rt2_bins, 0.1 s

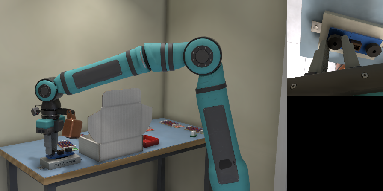R 720 29 61, 0 0 -100, -15 -99 0, 23. Camera 77 1273 498, 23 -96 -17, -97 -24 2

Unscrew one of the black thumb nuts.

0 128 128 128 128 128 128 166
